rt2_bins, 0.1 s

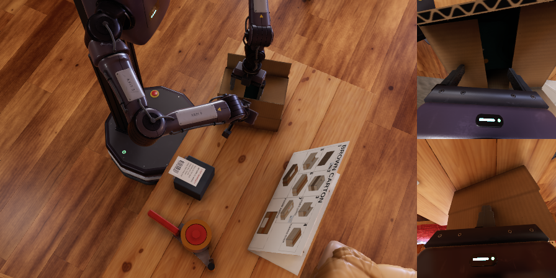R 498 -84 133, 6 49 -87, -99 12 0, 0. L 462 14 115, -1 -20 -98, 100 -3 0, 100. Base. Camera 665 -877 1624, -16 39 -91, 93 38 0

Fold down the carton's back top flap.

0 128 128 128 128 128 128 255 128 128 128 128 128 128 24 128 128 128
